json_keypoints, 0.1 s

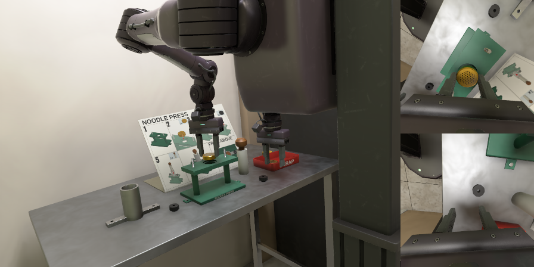R 380 -249 69, 0 0 -100, 98 19 0, 51. L 475 -29 143, 0 0 -100, 86 50 0, 46. Base. Camera -367 558 421, 82 -54 -20, -57 -81 -11
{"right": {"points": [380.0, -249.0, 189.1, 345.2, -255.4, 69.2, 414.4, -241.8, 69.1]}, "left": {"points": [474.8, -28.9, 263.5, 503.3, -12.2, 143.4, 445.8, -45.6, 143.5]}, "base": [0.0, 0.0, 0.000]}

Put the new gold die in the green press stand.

{"right": {"points": [379.7, -248.8, 189.3, 345.0, -255.3, 69.3, 414.2, -241.7, 69.3]}, "left": {"points": [474.1, -29.2, 261.7, 495.6, -16.6, 141.7, 452.1, -41.9, 141.8]}, "base": [0.1, 0.1, 0.000]}
